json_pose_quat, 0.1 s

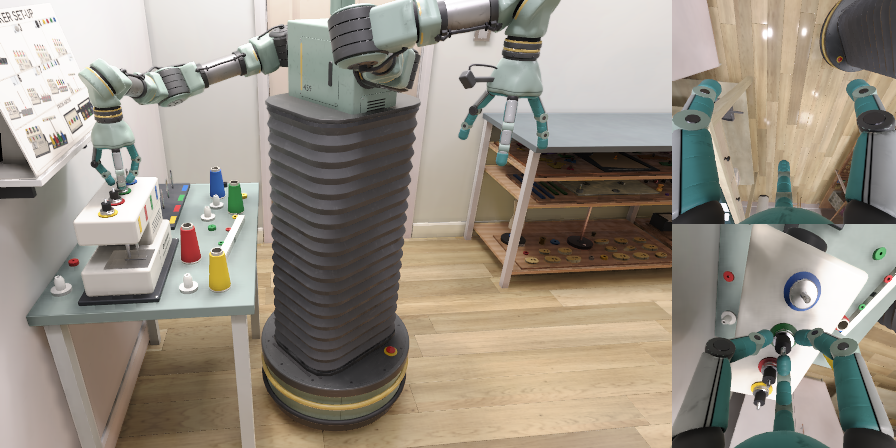R 608 -145 242, 0 0 -100, -71 71 0, 29, tips 0 -23 147, 19 11 147, -20 11 146. L 164 587 440, 0 0 -100, 0 -100 0, 142, tips 0 82 147, 71 -41 147, -71 -41 147. Base. Camera 956 997 698, -61 -65 -46, -74 67 3
{"right": {"position": [0.608, -0.145, 0.242], "rotation": [0.000, -0.382, 0.924, -0.001], "gripper": 0.029, "thumb": [0.000, -0.023, 0.147], "index": [0.019, 0.011, 0.147], "middle": [-0.020, 0.011, 0.146]}, "left": {"position": [0.164, 0.587, 0.440], "rotation": [0.001, 1.000, 0.000, -0.001], "gripper": 0.142, "thumb": [0.000, 0.082, 0.147], "index": [0.071, -0.041, 0.147], "middle": [-0.071, -0.041, 0.147]}, "base": [0.000, 0.000, 0.000]}

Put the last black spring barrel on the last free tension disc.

{"right": {"position": [0.601, -0.147, 0.270], "gripper": 0.030, "index": [0.020, 0.012, 0.147]}}
